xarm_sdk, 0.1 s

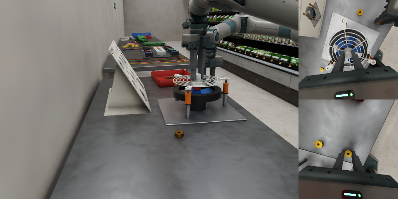R 542 -231 840, 0 0 -100, -86 -51 0, 29. L 571 -10 962, 0 0 -100, -62 -78 0, 29. Camera 469 959 1189, 29 -90 -32, -96 -29 -3
right.set_servo_cartesian([542.0, -231.5, 839.8, -180.0, 0.2, -59.3])
right.set_gripper_position(192)
left.set_servo_cartesian([571.3, -10.0, 961.7, 180.0, -0.2, -38.5])
left.set_gripper_position(189)

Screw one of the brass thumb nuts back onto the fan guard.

right.set_servo_cartesian([541.6, -231.7, 868.5, -180.1, -0.2, -49.2])
right.set_gripper_position(0)
left.set_servo_cartesian([571.2, -9.8, 962.2, 179.9, -0.3, -38.4])
left.set_gripper_position(125)
